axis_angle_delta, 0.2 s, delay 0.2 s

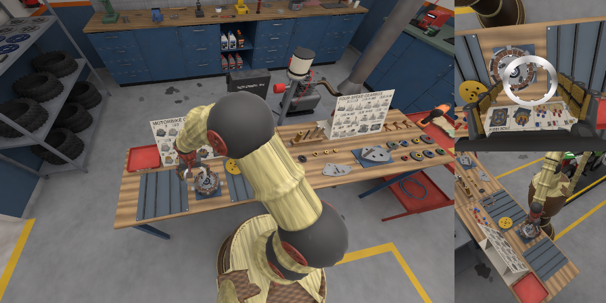R 456 269 130, 1 1 -100, 6 100 1, 121. Base. Camera 46 181 925, 55 -11 -83, -20 -98 0

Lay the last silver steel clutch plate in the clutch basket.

position: -1.3 -5.1 -4.1; rotation: -0.76 0.25 -0.61 0.8; gripper: 11.6
